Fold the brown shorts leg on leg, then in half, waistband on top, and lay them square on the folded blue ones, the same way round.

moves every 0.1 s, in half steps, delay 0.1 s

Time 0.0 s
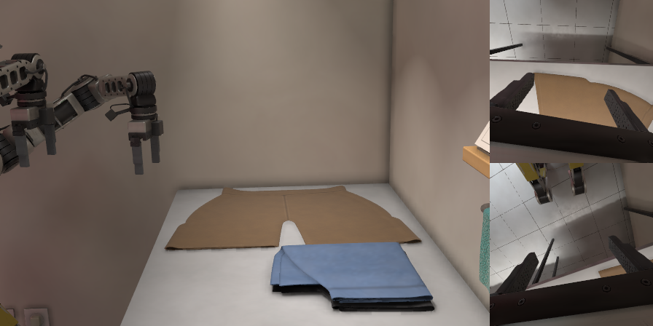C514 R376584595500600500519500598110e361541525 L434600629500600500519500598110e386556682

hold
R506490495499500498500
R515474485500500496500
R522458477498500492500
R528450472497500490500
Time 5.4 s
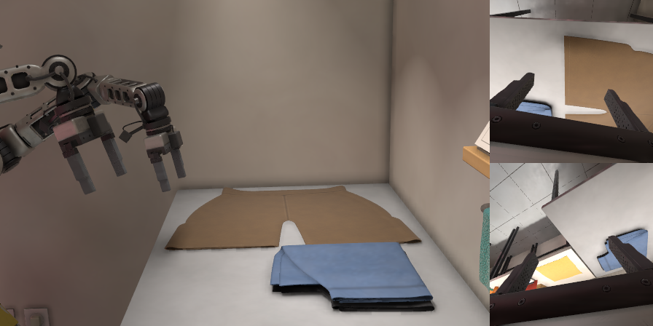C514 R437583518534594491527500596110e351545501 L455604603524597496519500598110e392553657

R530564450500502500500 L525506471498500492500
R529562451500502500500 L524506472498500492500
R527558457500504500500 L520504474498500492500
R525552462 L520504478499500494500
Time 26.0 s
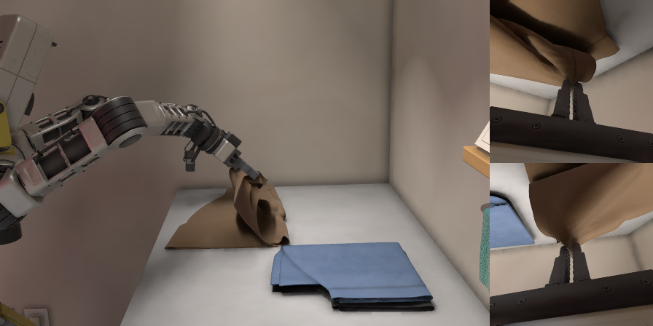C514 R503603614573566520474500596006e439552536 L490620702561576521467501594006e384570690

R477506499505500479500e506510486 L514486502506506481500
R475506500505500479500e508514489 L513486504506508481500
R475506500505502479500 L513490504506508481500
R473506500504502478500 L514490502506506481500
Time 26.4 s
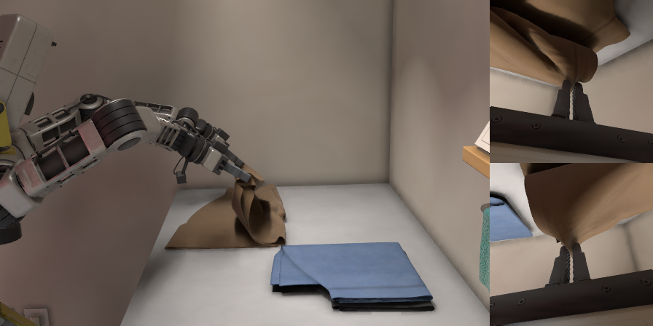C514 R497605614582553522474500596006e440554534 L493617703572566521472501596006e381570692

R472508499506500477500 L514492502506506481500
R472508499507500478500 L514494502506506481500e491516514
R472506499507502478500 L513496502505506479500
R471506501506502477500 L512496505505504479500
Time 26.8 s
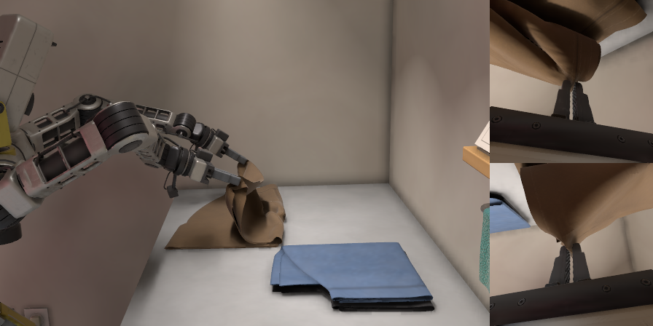C514 R491606613590537524474500597006e441555535 L496615703582554520477500597006e380572694

R472508499504500478500e511520517 L511496503504504482500
R472506499505500479500e514528510 L512496501502504483500
R475504500506502481500e513526516 L512496501502504483500
R475504500505502479500 L508498503504504482500
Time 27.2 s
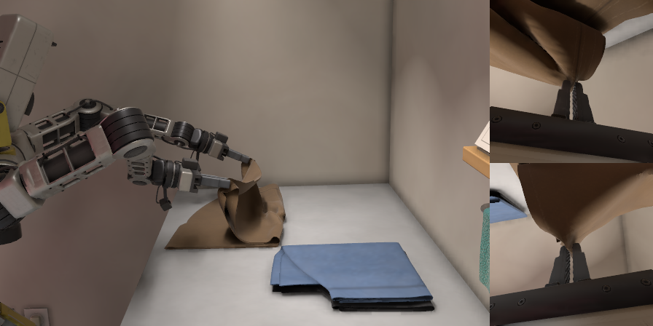C514 R485607613595521524475500597006e444560539 L498614703589542518480500598006e379576696

R478506500504500482500 L508498503505502484500
R479506499503500485500 L508498503504502487500
R483504498504502487500 L507496501502502487500
R484502499502502487500 L504498503502502490500
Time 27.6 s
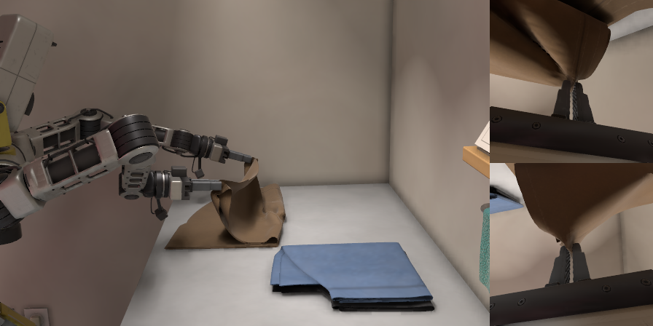C514 R480608613597508524475500597006e445563543 L500614704593531517482500598006e378584699

R491502500501500493500 L503500501501502493500
L501498502
hold
hold
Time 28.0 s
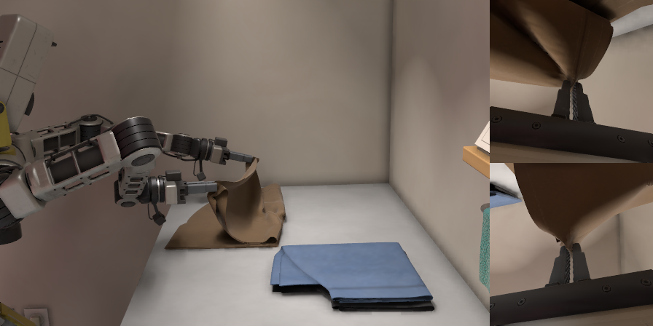C514 R479609613597504524476500597006e445564545 L500614704595527516483500599006e377587700

R500498500
hold
hold
R502500499
hold
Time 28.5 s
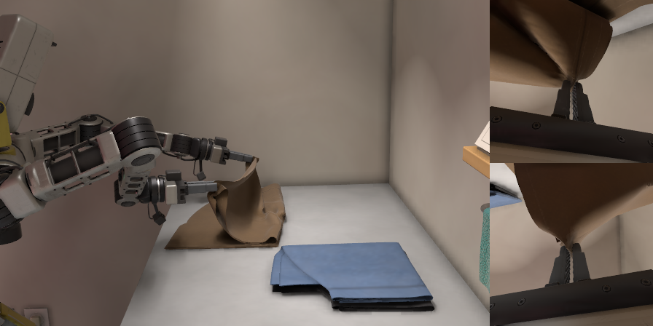C514 R479608613597504524476500597006e445564545 L500614704595527516483500599006e377587700

hold
hold
R488502499 L497500499501498502500
R475506500e499498512 L491502500500498504500
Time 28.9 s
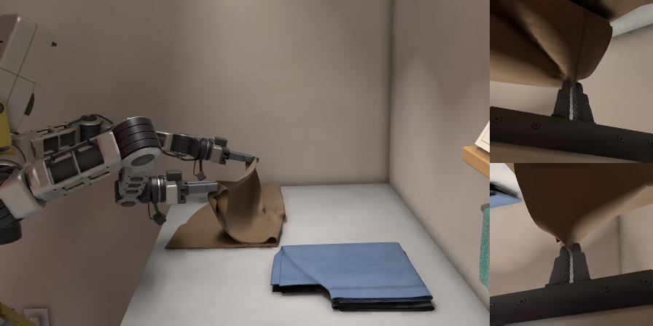C514 R478609613597504524476500597006e445564545 L500614704595528517482500598006e377587700

R466510500500498500500e500502513 L487504500498496505500
R463510499500498500500e499504516 L485506501498496505500
R461514498499498503500e499504519 L484510499498496505500
R461518498 L483510502498496505500
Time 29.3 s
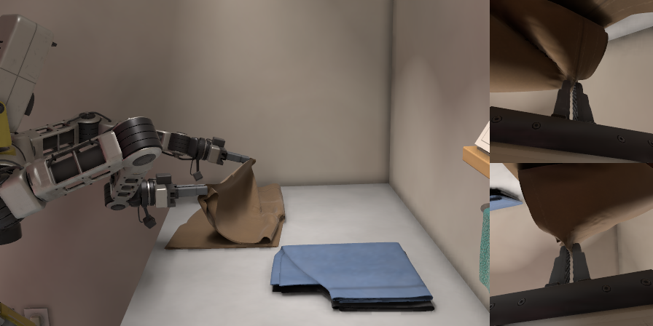C514 R471611613597505526474500597007e445565548 L497615704593532519480500598006e375585701

R462522500499498503500 L483512502499496507500
R464526501 L482514500499496507500
R466526500499498503500 L482516500499494507500
R470528500 L483516502499494507500
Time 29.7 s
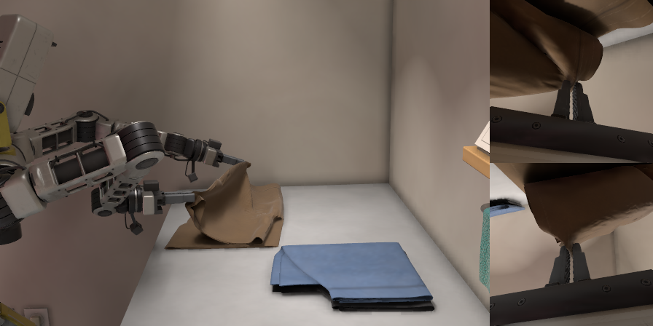C514 R463616613596506527473500596007e446569553 L493619704590537522477500597006e373584702

R475532500499500503500 L485518501499496507500
R479534502498500505500e500522525 L485522501497496508500
R481536503498500505500e500520522 L485524501496496509500
R482536500498500505500e499528521 L487522500498496510500
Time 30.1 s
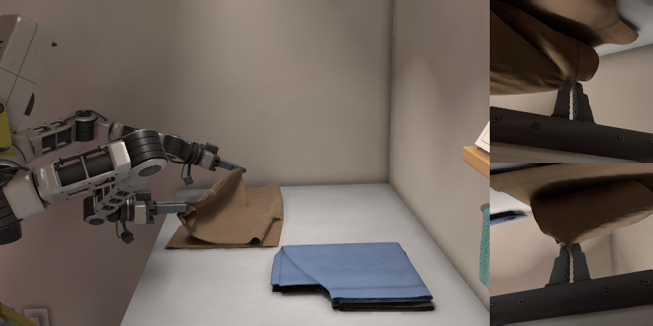C514 R458623613596509527473500596007e446574558 L490623704587542524474500597006e372583703

R487538500e502528517 L488524499498496510500
R489536501497500504500e501524515 L490524498499496507500
R491530500497500504500e501522511 L491522500498496505500
R495526498e503518505 L494518501498498505500
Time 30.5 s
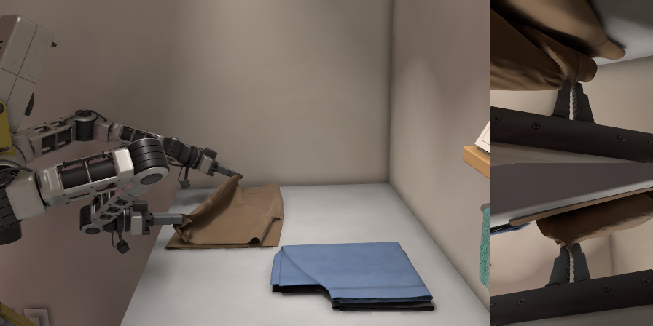C514 R455631613595513527473500596007e446580561 L487628704584548526471500596006e372583703

R497516499501500502500e500512504 L496510502499498503500
hold
L500500500
hold
hold
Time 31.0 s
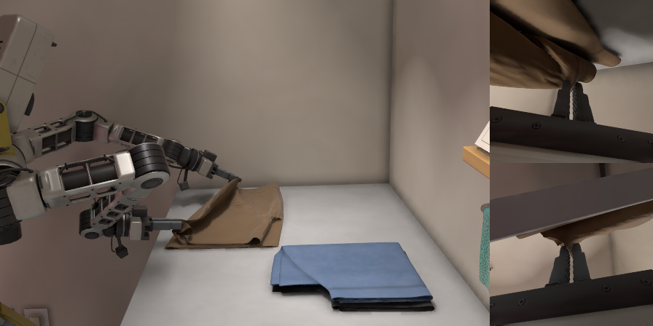C514 R455633613595513527472500596007e446581562 L487629704583549526470500596006e372584703

R506488499 L504492500
R511476499499500503500 L509484500501502497500
R515470499 L511478499502504495500
R520466499499500503500 L513478500502504495500
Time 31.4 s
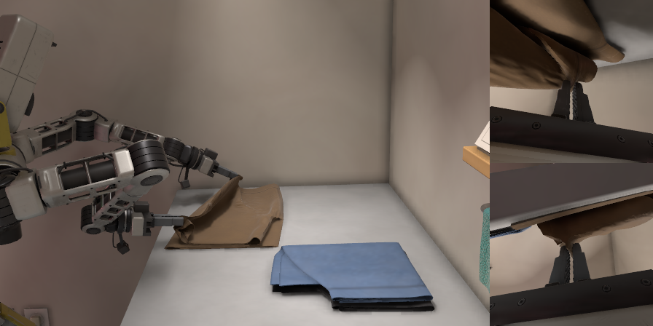C514 R457629613595514527472500596007e447578558 L488627704585547525472500596006e373583702

R524462499e499462471 L516476501502502495500
R527460500498502501500e497458472 L517476498502502495500
R531456499497500504500 L518474500501504493500
R536452499 L520474499501504493500
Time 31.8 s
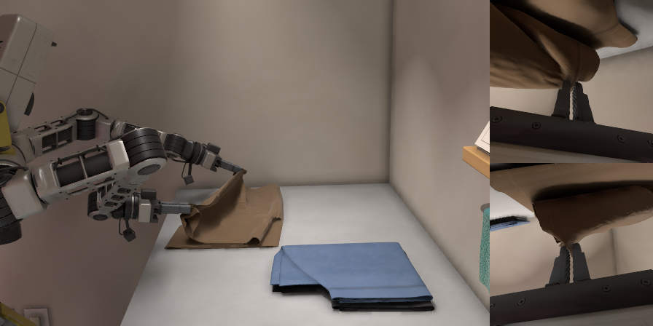C514 R463620613595517527473500596006e446569551 L492622704587543523474500597006e374582701

R540450499 L521472498501502493500
R543448500e490466460 L523474497502502495500
R549444499e488464459 L525476500502502495500
R555440501501500497500e488470459 L526476498502500495500
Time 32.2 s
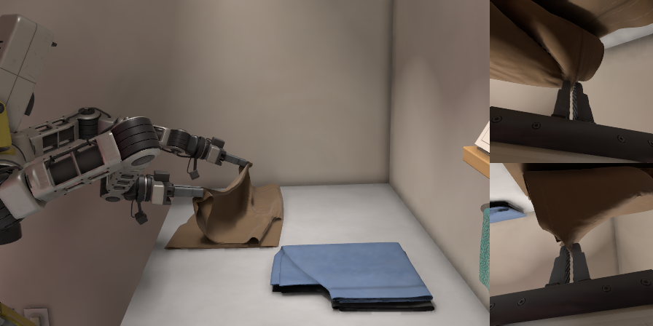C514 R473609613595517527472500596006e444562541 L497616703589539522476500597006e377581699

R561440500e488476459 L527478500502500495500
R563442499501500497500e490480463 L528476497502500495500
R565444500501500497500e491484469 L527478500502500495500
R565450500501500497500e492488475 L527482500500500496500
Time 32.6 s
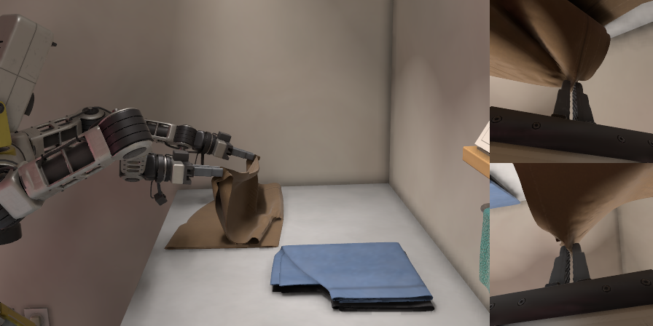C514 R486596613595515527473500596006e442557534 L503611703591535522476500597006e382580695

R565454500e494492480 L527488500501498497500
R565458500e497496486 L524486499501498497500
R564462498e497498490 L522488500501498497500
R563468499e497500495 L522490500501498497500
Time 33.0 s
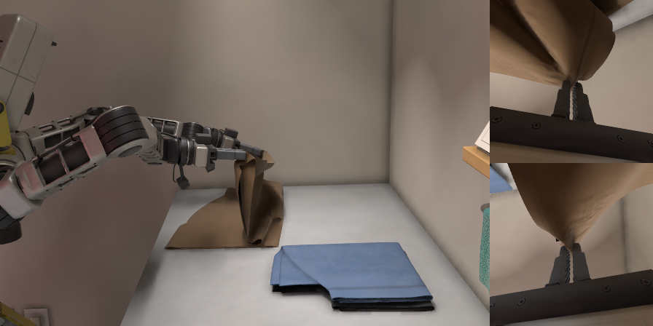C514 R501587613595515527473500596006e441556530 L508608703591533524475500597006e386580690

R561472500 L521490498501498497500
R558474499 L520490499501496497500
R554476499 L518492500
R552480500e503500510 L515494499501498497500
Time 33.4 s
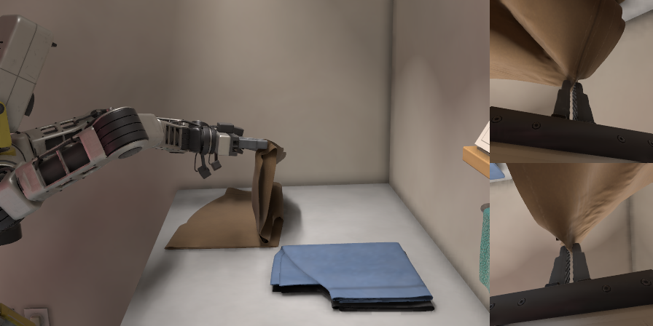C514 R514581613595515527473500596006e442557531 L513606703591532525473500596006e391581685

R547484500e502498512 L513494500
R538486500 L511496499
R521492498 L508500498
hold
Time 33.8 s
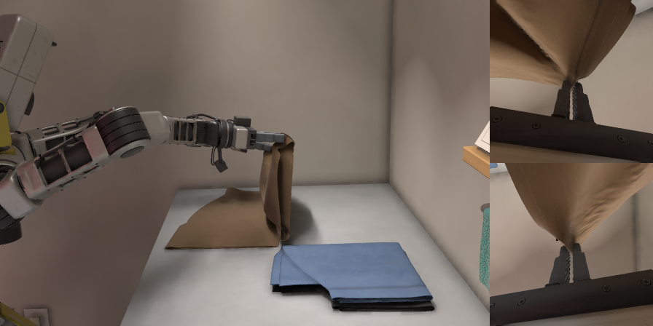C514 R522579613595515527473500596006e442557533 L515606702592531526473500596006e393582682

R500500500
hold
hold
hold
